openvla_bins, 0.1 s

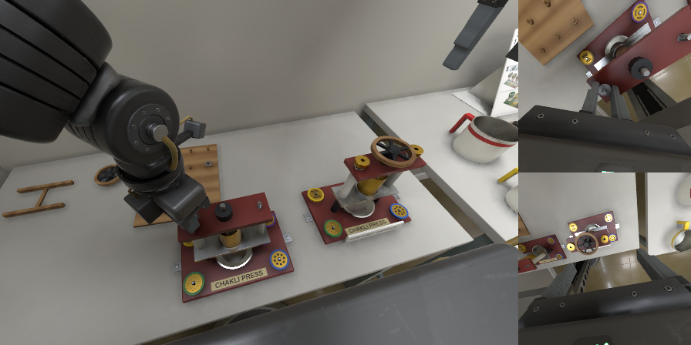R 339 -174 305, 0 63 78, 97 -19 15, 110. L -124 81 350, 0 63 78, 81 46 -37, 21. Base. Camera 537, 0 -63 -78

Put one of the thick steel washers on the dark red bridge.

128 128 128 128 128 128 255 128 128 128 128 128 128 84 128 128 128
